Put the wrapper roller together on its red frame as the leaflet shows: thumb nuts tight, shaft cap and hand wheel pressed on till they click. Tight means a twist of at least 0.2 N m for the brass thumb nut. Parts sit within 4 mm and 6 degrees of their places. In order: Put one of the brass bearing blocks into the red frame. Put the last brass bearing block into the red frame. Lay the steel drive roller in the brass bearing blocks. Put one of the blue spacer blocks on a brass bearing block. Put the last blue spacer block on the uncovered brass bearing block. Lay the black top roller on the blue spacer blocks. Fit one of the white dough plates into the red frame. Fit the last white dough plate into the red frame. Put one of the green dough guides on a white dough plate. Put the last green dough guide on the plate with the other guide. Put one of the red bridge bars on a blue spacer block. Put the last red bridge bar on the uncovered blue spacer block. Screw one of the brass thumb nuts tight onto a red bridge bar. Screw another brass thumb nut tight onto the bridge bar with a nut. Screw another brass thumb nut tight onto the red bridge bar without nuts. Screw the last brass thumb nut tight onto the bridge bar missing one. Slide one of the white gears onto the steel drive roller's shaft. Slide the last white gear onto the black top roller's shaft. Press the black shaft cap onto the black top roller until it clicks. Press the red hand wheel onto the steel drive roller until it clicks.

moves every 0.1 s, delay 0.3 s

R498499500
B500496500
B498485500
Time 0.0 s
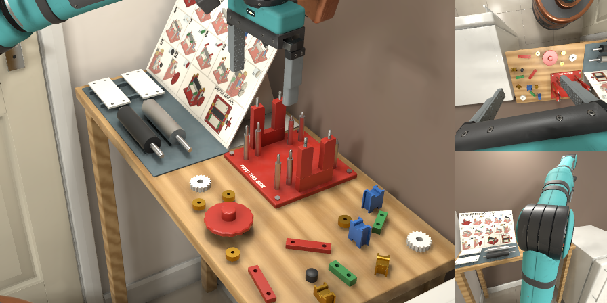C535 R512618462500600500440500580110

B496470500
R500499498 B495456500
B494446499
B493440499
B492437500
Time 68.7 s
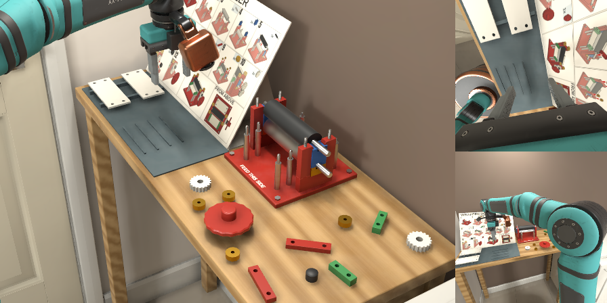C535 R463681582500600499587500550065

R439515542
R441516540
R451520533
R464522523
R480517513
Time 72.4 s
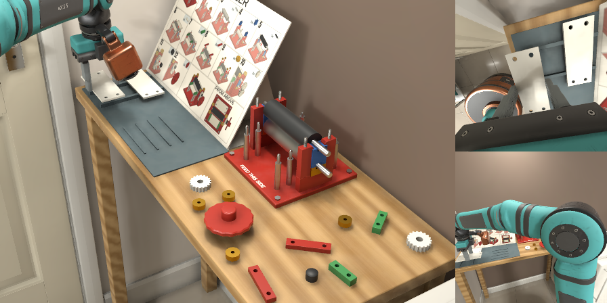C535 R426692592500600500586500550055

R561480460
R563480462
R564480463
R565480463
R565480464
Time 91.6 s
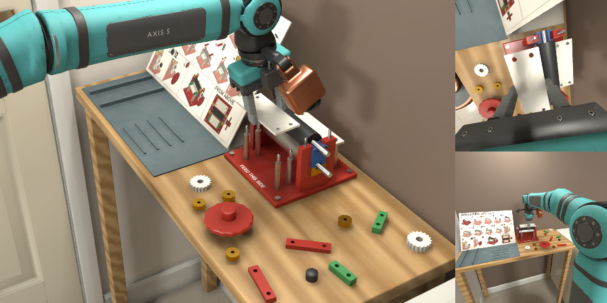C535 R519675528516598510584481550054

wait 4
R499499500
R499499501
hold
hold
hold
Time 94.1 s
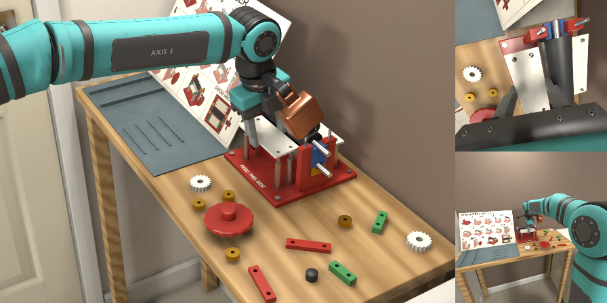C535 R519685528516598509584481550054

R499506499
R499506499
R499506500
R499505500
hold
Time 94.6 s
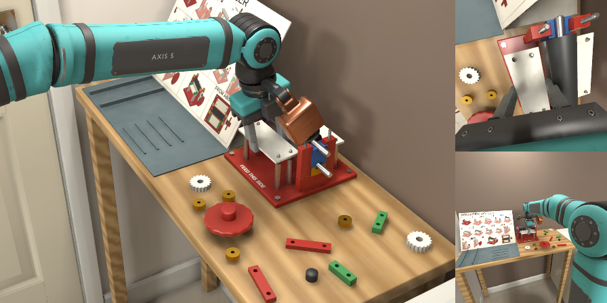C535 R519688528517598510584481550054

R499501499500500500510
R498500499500500500505
R500499500
hold
R500498500
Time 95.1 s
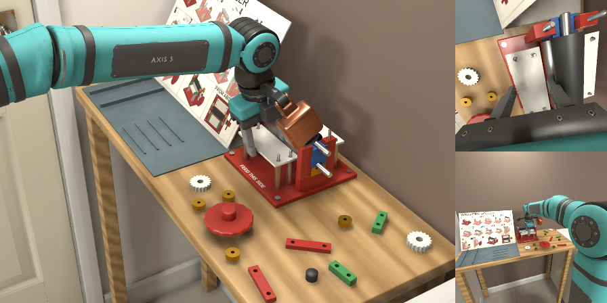C535 R519689528517598510584481550059

hold
hold
hold
R498486499
R495472497
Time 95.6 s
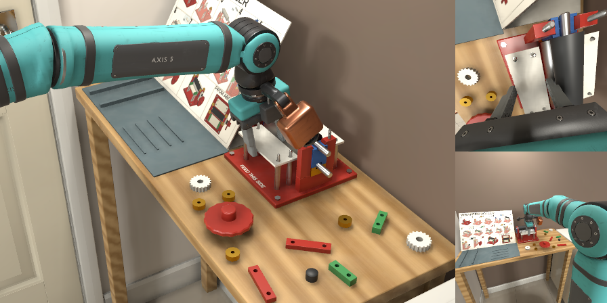C535 R519690528517598510584481550059

R492454494
R490445488500500500497
R496455472499499501500
R502473455498498503496
R508492440498497504500
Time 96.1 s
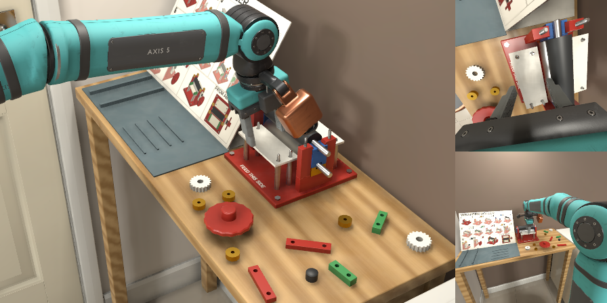C535 R517679527517598510584481550056

R512503433498497504496
R515509431497497504500
R518512432497497504497
R521515434497497504500
R524517435497497504496
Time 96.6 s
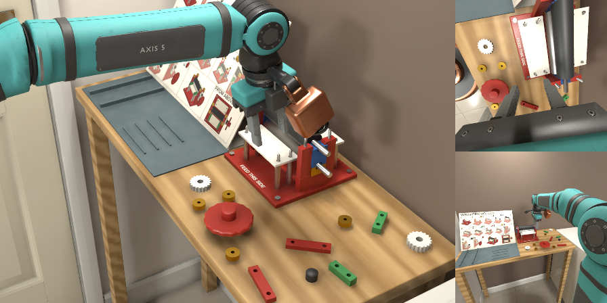C535 R520674506512599508583486553048

R528520438496497504500
R532522440496497504497
R536524444496497504500
R538526446497497503496
R540527448497497503500
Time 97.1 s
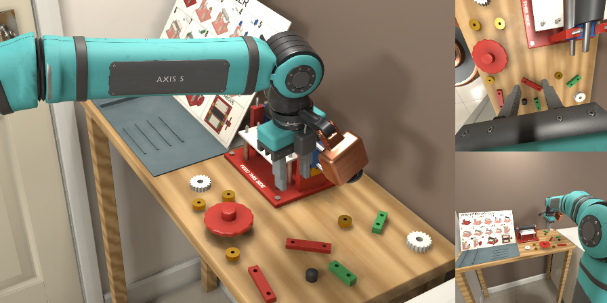C535 R530681481506600505582493557038

R539528451497497503500
R532529461
R522528473498499502500
R511520486
R504510494
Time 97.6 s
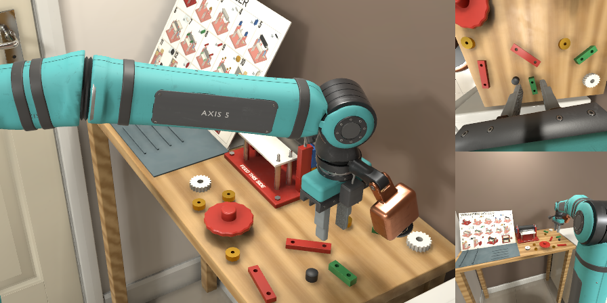C535 R546692461501600502580499561034

hold
R500500499499500499500
R499499500
hold
hold
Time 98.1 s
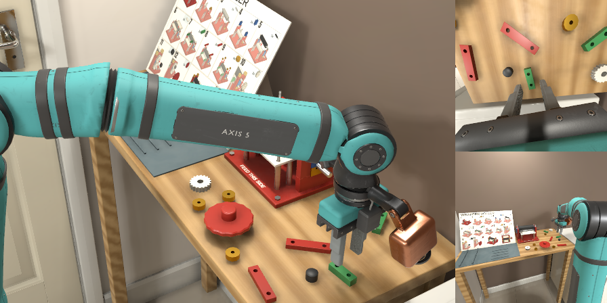C535 R549697457500600500579500561034

hold
hold
R499499501
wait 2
R497511500
R496522499
R496529499
R497526499
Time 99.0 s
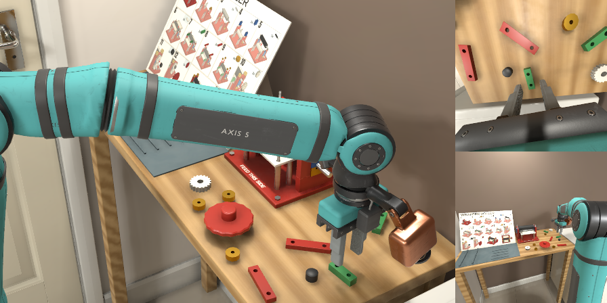C535 R549697457500600500579500561034

R498517500
hold
hold
R499499500
R499499500500500500472
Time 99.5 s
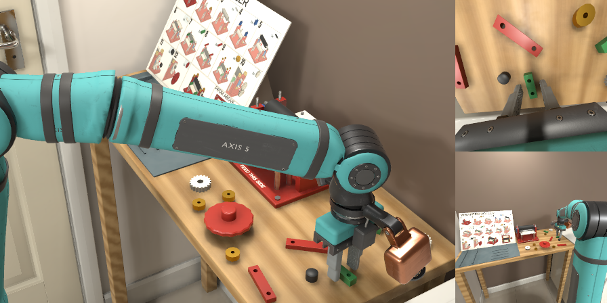C535 R548707457500600500579500561034

hold
hold
R499498500
hold
hold
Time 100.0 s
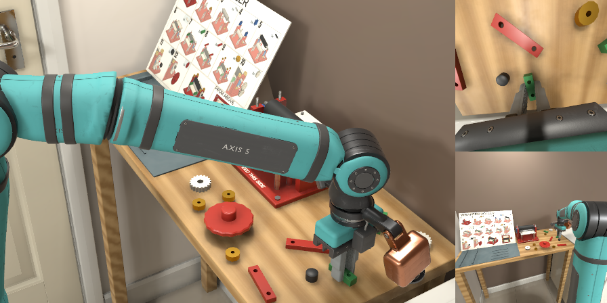C535 R548707457500600500579500561014

R498484503500498500500
R496469508500495500500
R491456522500485500500
R485451537500474500500
R481451549500466500500
R479450554500462500500
R478450556501461500500
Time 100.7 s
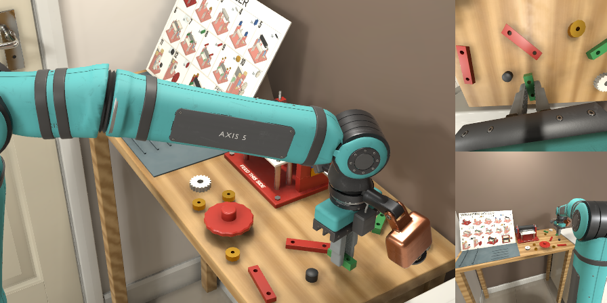C535 R547696462500600500571500570014

R478450556501460500500
R478451557501460501500
R477451557500460501500
R477451557500461500500
R477451557501461500500
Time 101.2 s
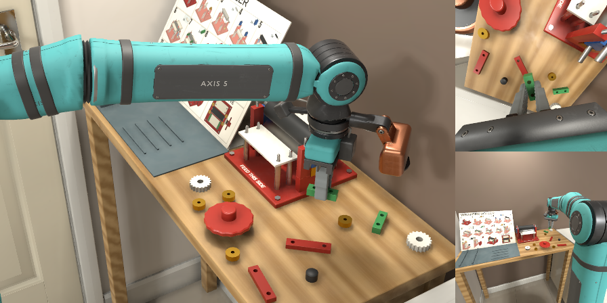C535 R539677484500600500525500597014

R478454556501460500500
R479463555501461501500
R481491548500466501500
R485521538500473501500
R490549524501483500500
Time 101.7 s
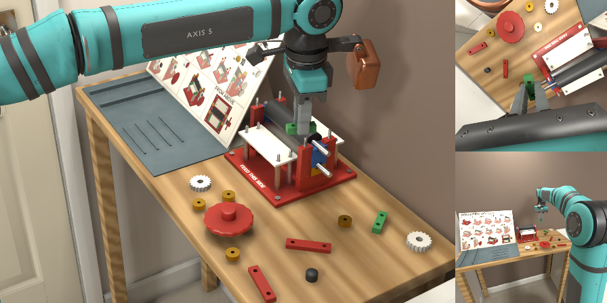C535 R530659506501600499471501596014

R495562512
R497558504
R498546501
R498528500
hold
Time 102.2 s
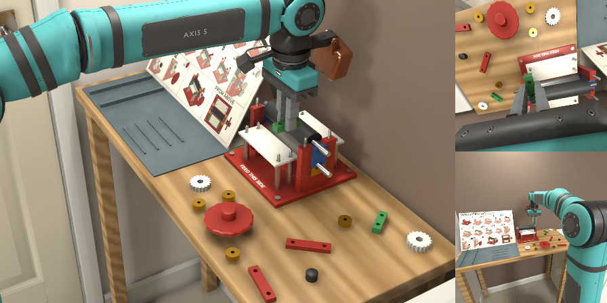C535 R526675516500600500449500586014

R499504499
hold
hold
hold
hold
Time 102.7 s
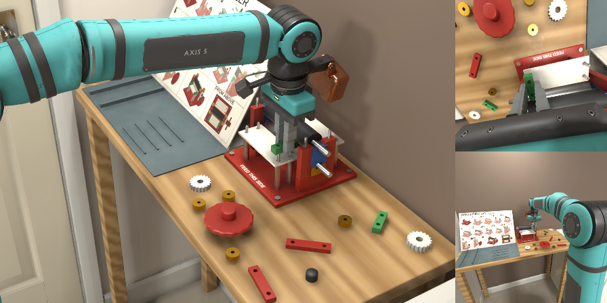C535 R526682516500600500449500586014

R499499500
R500501500
R500503500
R500505500
R500506500
R499507500
R499507500
R499507500
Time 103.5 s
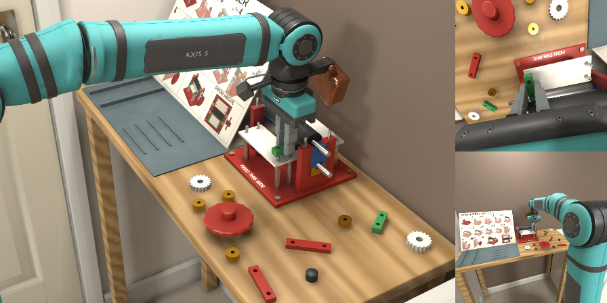C535 R527684516500600500449500586014

R499506500
hold
R499502500500500500510
R499500500500500500506
hold
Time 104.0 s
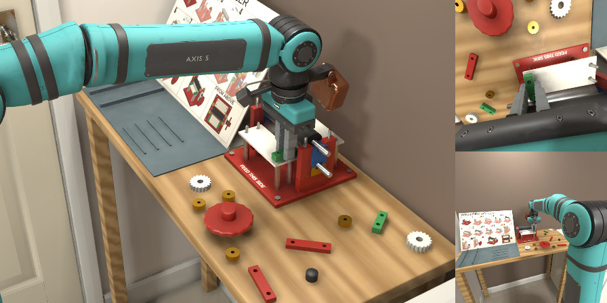C535 R527687516500600500449500586014

hold
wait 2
R499485499
R499470499
R499450499
R502440497500499499503
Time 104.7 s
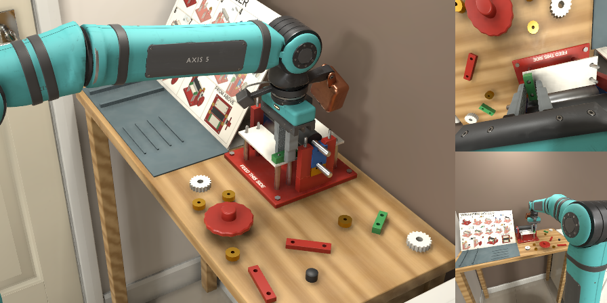C535 R527687516500600500449500586020

R516451488502493496500
R533470478505487492503
R547495468508481490500
R555512463510478488500
R557522461510477488500
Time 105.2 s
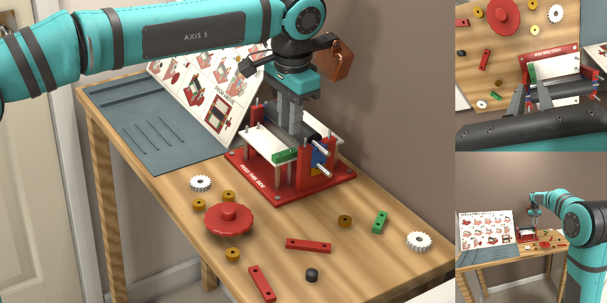C535 R531669513503600502444500583026

R557525462511477488505
R556527462512477489500
R554528463513478489500
R549536466512480491500
R542543471510483492500
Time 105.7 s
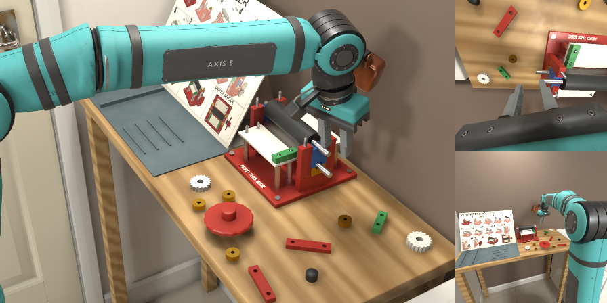C535 R553676499515597520422499562031

R529546480507488495500
R516542488504492497503
R506529495
R501515497501499499500
hold
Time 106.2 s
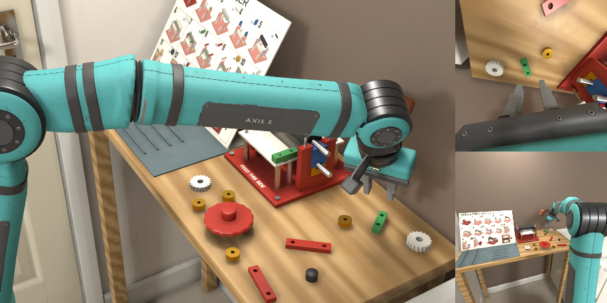C535 R569692489517592536410500543035

hold
hold
hold
R499498501
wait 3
R498511500500499500500
R498522500
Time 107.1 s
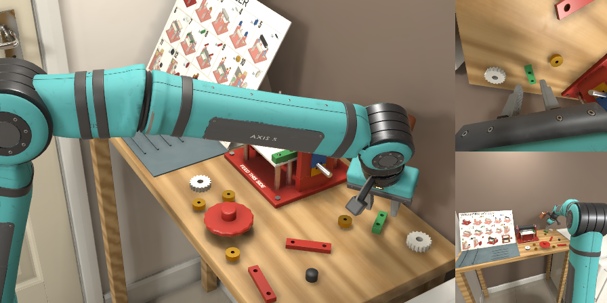C535 R569696488517591537409500542034

R498529500
R499526500
R499516500
R499508500
hold
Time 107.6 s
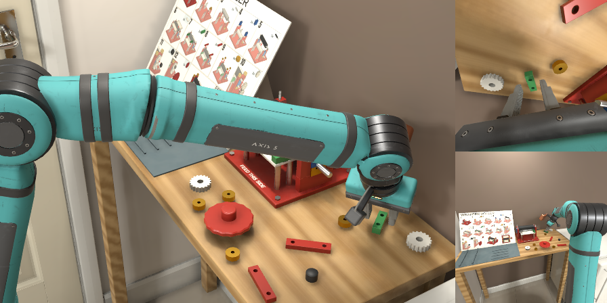C535 R569704488517591537409500542034

hold
R498499500500500500472
hold
hold
hold
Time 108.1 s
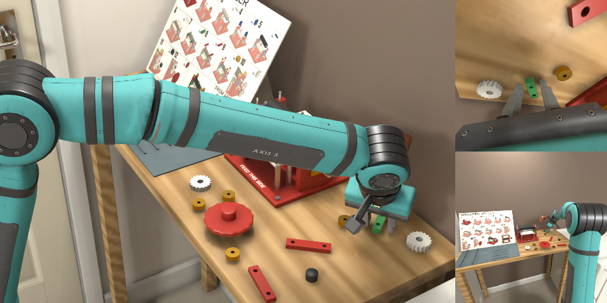C535 R569706488517591537409500542024

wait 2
R498483501
R496467502
R489450506500502499500
R479442511500504499500
R466443519500508500500
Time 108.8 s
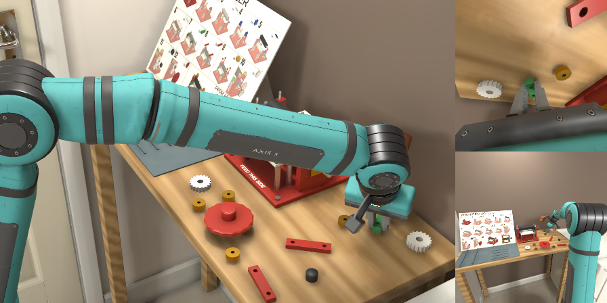C535 R569703488517591537409500542014

R455448524500510500500
R448455529500512500500
R444459530500512500500
R444461533500513500500
R444463535500513500500
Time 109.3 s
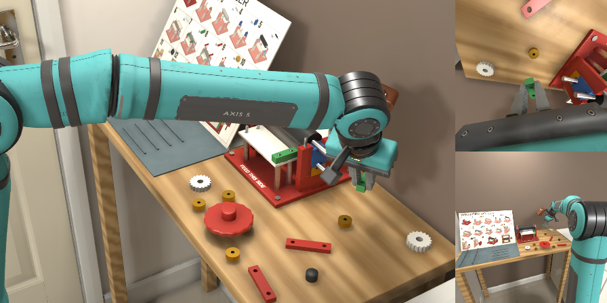C535 R557683495521591535414500550014

R445465538500514500500
R446467541501514500500
R448470545501515500500
R451473549501515500500
R454477553500516500500
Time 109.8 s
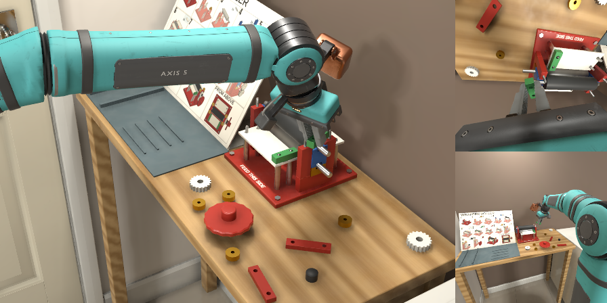C535 R535669509527591530425500566014

R456482556500516500500
R459497555500516500500
R463513551501515500500
R473535538501511500500
R483551524
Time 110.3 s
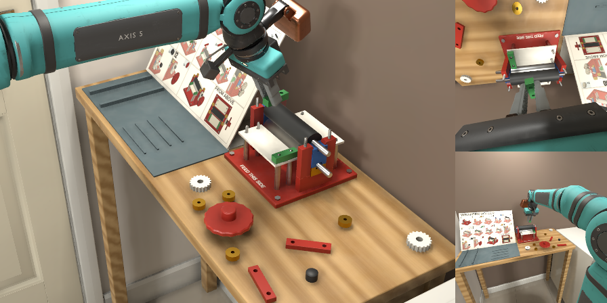C535 R517661530533591523441501581014

R491553511
R496546503
R498528500
R499514499
hold
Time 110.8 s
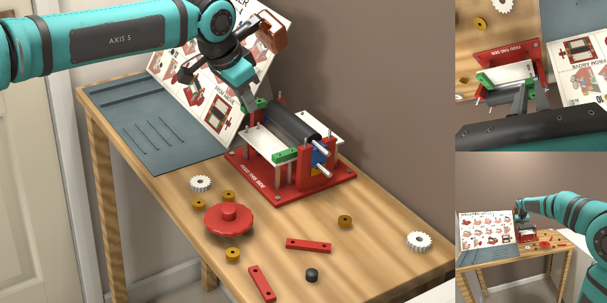C535 R510678540535591521449500586014

hold
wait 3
R500499499500501500500
hold
hold
hold
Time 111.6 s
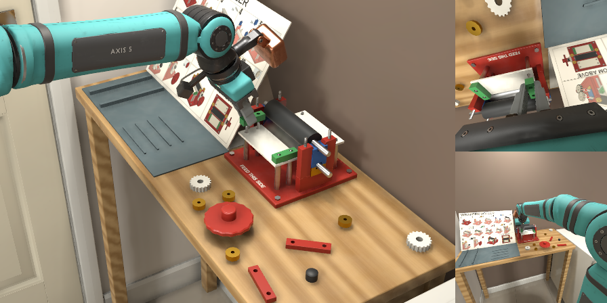C535 R510682540535591521449500586014

R499499499
R499500498
R499502498
R499504499
R499505499
R499505499
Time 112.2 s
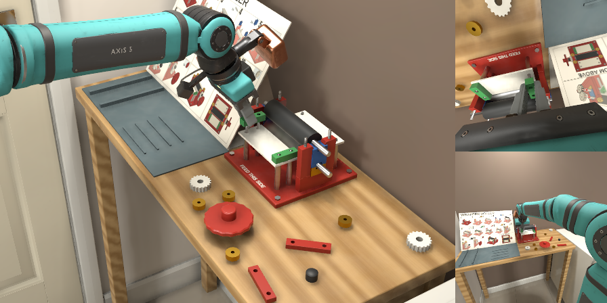C535 R510682540535591520449500586014

R499505499
R500505499
R499506499
R499506499
R499505500
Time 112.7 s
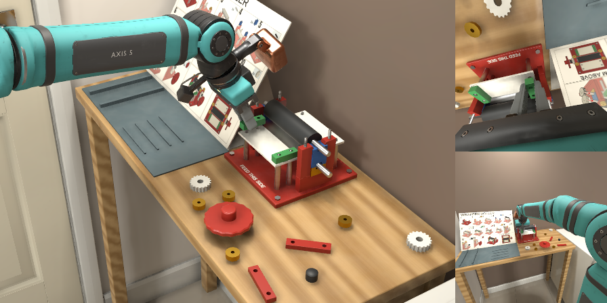C535 R510684540535591521449500586014

R499503500
R499501499500500500510
R500500499500500500506
hold
hold
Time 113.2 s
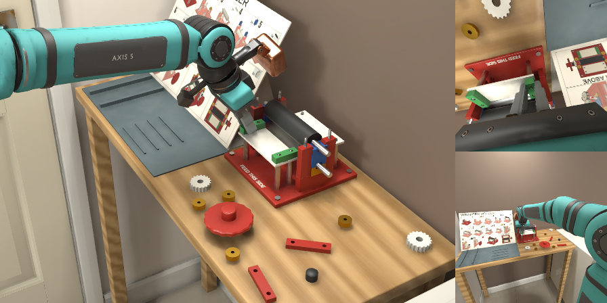C535 R510687540535591521449500586016

hold
hold
R499486500
R500474498500499500508
R504464487499495502500
R509466472497490504519
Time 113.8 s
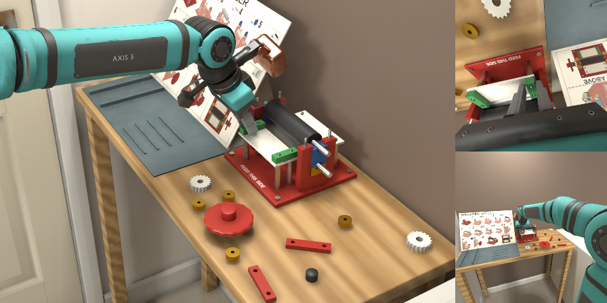C535 R510686540535591520449500586020

R515479457495484506500
R519494446494479508512
R522506440493477509500
R523512437492476509511
R523513437491476508500
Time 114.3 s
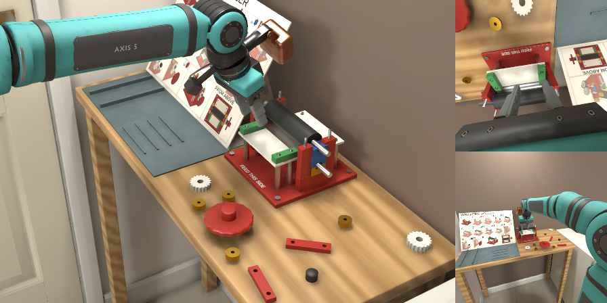C535 R514676529527594521438501578053

R523514436491476507512
R524513435490476506500
R524514435489476506512
R524514435489476506500
R524515436488477505509
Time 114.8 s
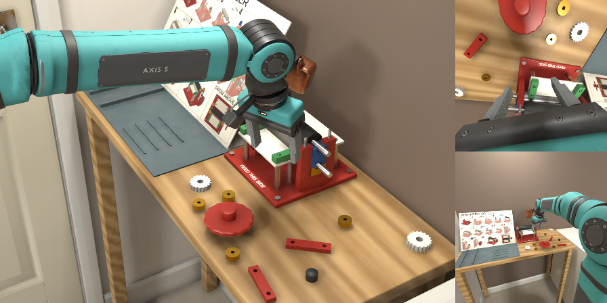C535 R524681504511598516415500553076

R523520439489478504500
R520527446490481503500
R514532461492486502500
R508533477
R503523491
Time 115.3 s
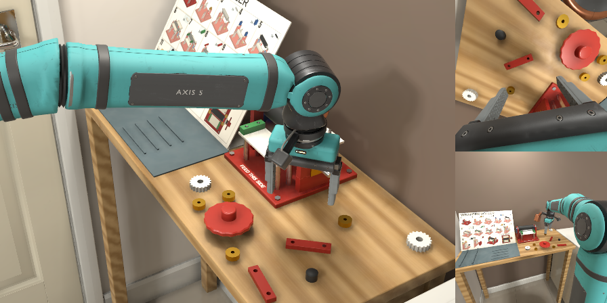C535 R533688480501600504403500525097

R500512497
hold
hold
hold
hold
